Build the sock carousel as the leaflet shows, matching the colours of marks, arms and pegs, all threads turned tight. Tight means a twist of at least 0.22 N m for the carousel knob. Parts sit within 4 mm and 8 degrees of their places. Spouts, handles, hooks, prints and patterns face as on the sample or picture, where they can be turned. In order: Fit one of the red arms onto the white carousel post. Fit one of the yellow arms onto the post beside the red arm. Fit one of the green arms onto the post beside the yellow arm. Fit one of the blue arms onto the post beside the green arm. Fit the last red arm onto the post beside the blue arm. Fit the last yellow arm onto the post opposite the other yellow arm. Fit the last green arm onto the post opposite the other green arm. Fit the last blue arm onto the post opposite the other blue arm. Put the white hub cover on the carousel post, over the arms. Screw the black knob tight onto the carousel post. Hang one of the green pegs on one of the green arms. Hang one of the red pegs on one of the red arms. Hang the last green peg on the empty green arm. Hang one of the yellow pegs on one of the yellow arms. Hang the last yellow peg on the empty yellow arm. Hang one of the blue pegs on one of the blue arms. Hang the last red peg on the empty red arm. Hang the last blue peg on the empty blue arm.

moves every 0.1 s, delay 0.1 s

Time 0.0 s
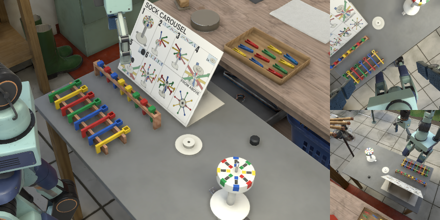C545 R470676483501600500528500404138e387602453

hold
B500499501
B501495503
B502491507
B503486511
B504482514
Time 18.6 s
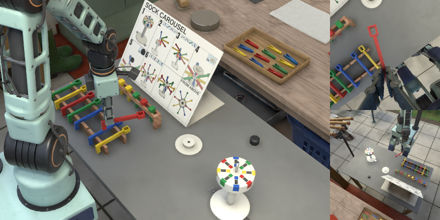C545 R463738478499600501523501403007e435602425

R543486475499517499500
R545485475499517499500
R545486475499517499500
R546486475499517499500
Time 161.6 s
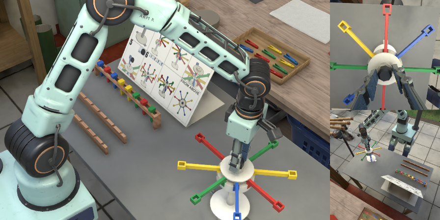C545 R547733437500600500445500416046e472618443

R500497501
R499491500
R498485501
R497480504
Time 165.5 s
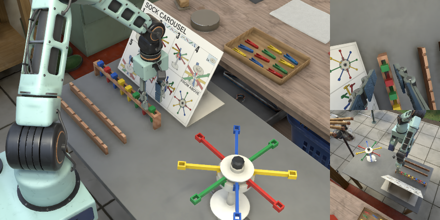C545 R488760521500600500423500437045e438632479

R500512499500499500500
R500513500
R501511500
R501508500
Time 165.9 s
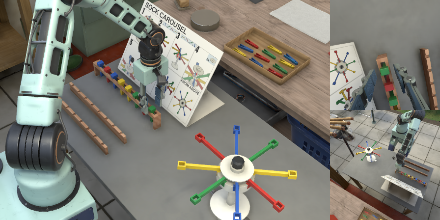C545 R488766521500600500423500436045e440634481

hold
R500501500
hold
hold
R500500500500500500460
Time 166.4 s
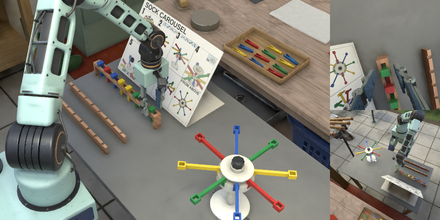C545 R488767521500600500423500436045e440635482

R500500500500500500460
R500500500500500500460
R500500500500500500466
hold
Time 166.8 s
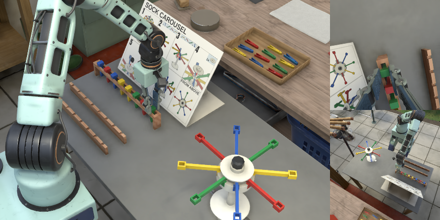C545 R488767521500600500423500436021e440635482

hold
hold
hold
hold
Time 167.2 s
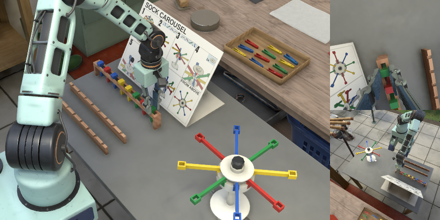C545 R488767521500600500423500436020e440635482

hold
R500493500
R500484500
R500471500
R500459499
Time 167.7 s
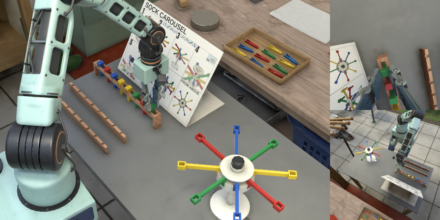C545 R488760521500600500423500436020e438631479

R500451496500498500500
R502448492500496500500
R505449484499490501500
R508453474499484501500
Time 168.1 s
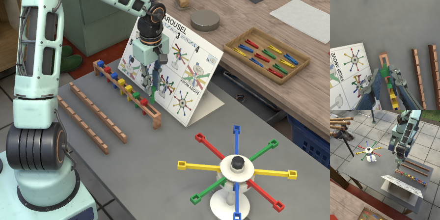C545 R489737517500600500429501430020e435619466

R511461465499480501500
R512467457500477501500
R514475453500477500500
R515481451499477500500
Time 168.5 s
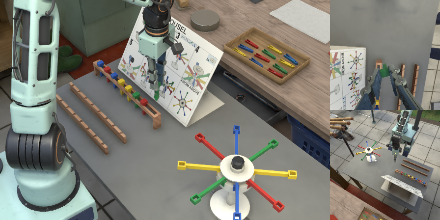C545 R495722500500600501455501411020e437609448

R515486449499476500500
R515490448499477500500
R516492447499478500500
R516493448499477500500
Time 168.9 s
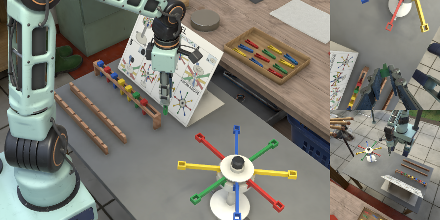C545 R502717476501600501489501401020e439604432

R516494448499477500500
R516493447499477500500
R516493447499477500500
R516493447499476500500
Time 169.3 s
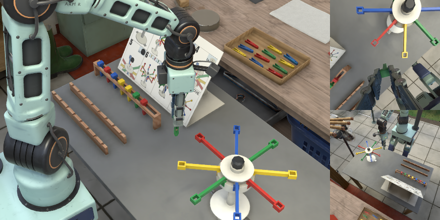C545 R509714453501600501524500403020e438602421

R515493448500476500500
R515493449499478500500
R516493449499480500500
R516494450499482500500
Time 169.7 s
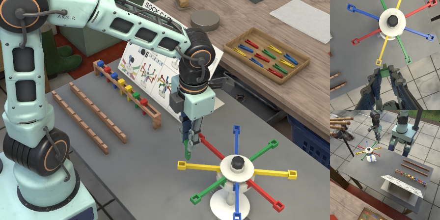C545 R516711430500600501555500416020e438602416

R513499458499489500500
R511505466499494500500
R507510481e511502513
R502512494
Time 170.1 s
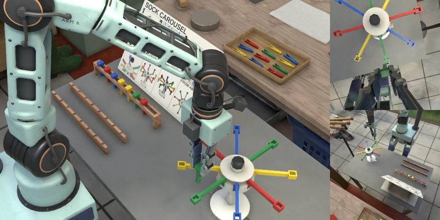C545 R521712415500600500564501423020e443603419

R500508500
hold
R500500500
hold
R500501500
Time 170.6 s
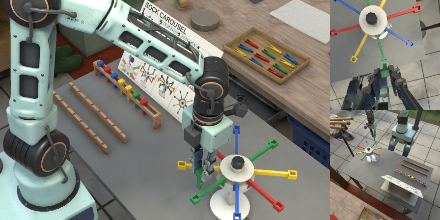C545 R521715415500600500564500423020e444603421

R499504500
R498508499
R497511499
R496512499
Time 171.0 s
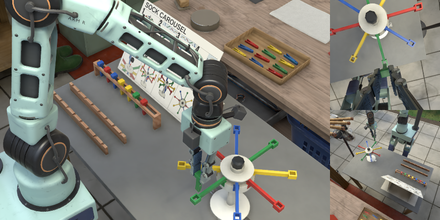C545 R520718415500600500564500423020e445603422

R498513499
R499514499
R500514500
R500515500
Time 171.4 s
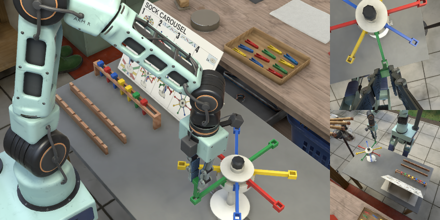C545 R519724414500600500564500423020e448604425

R500518500
R500521500
R500522500
R499521500
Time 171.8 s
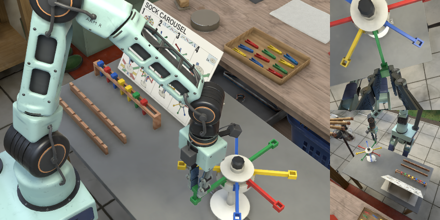C545 R519733415500600500564500423020e454606429

R500515499
R500509500
hold
R500501500
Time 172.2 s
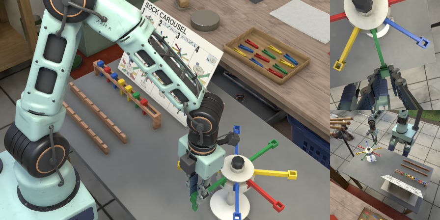C545 R519737414500600500564500423020e457608431

hold
hold
R500501500500500500516
hold
hold
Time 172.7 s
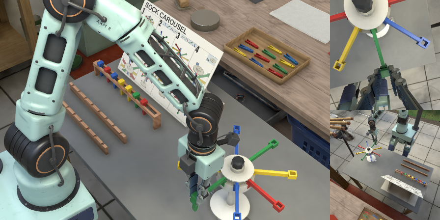C545 R519738414500600500564500423026e457608431

hold
R500499500
R500494500
R500488502
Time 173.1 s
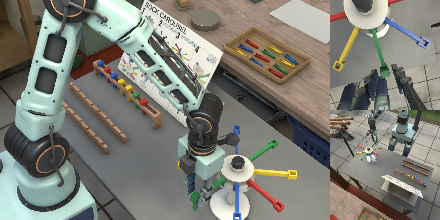C545 R519737414500600500564500423036e456607431

R498483508
R495482515500499500500
R491489529500496500500e482495498
R487498541500491500500e485497502
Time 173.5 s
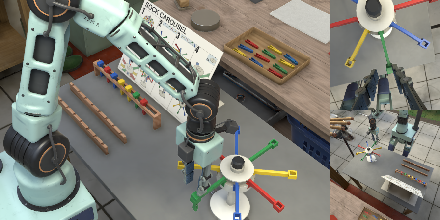C545 R517730422500600500566500425036e449605428

R485505547500486500500e489498504
R483508548500481501500
R484508548500479501500
R485509549501479500500
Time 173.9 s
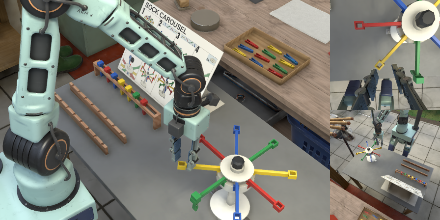C545 R510733443500600499583500445036e445605431

R484509549501478500500
R484509548501478500500
R485508548501479500500
R485508549501478501500
